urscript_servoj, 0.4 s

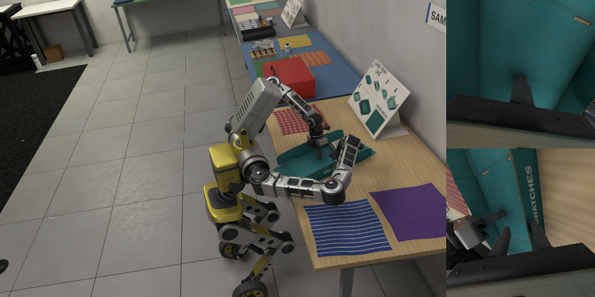R joints 100 45 -91 97 -56 74 37, 439 -93 875, -11 54 -84, 18 -82 -55, 42. L joints 124 17 -125 101 -57 53 77, 426 18 815, 5 -20 -98, 20 -96 21, 0. Torso joints 228. Base. Camera -216 -1299 2006, 9 80 -59, 96 -23 -15
servoj([1.7486, 0.7878, -1.5947, 1.6910, -0.9818, 1.2844, 0.6504]) # right
rq_move(157) # right
servoj([2.1606, 0.3039, -2.1750, 1.7627, -0.9883, 0.9223, 1.3451]) # left
rq_move(255) # left
set_torso([0.228])
set_base([0.000, 0.000, 0.0000])

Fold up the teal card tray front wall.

servoj([1.7076, 0.7752, -1.5969, 1.6944, -0.9815, 1.2387, 0.6423]) # right
rq_move(190) # right
servoj([2.1421, 0.2968, -2.1834, 1.7602, -0.9970, 0.9028, 1.3462]) # left
rq_move(254) # left
set_torso([0.227])
